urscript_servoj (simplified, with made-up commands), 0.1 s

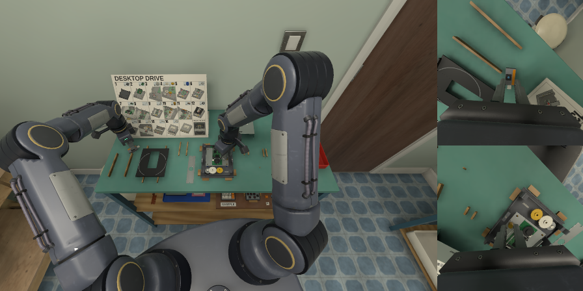R joints -19 42 -18 108 -15 34 -11, 445 -165 51, 1 0 -100, -48 88 0, 15. L joints 10 60 10 61 -33 62 -59, 621 254 39, 0 1 -100, 94 34 0, 19. Torso joints 539. Base. Head -15 54. Camera 44 -18 722, 56 -15 -82, -26 -97 0
right: servoj([-0.3288, 0.7270, -0.3077, 1.8847, -0.2560, 0.5926, -0.1881])
right: rq_move(220)
left: servoj([0.1728, 1.0480, 0.1735, 1.0617, -0.5797, 1.0800, -1.0233])
left: rq_move(210)
set_torso([0.539])
set_base([0.000, 0.000, 0.0000])
set_head([-0.2587, 0.9503])

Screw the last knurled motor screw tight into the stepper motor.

right: servoj([-0.2450, 0.7166, -0.1963, 1.8815, -0.3897, 0.6182, -0.6077])
set_base([0.000, 0.000, -0.0002])
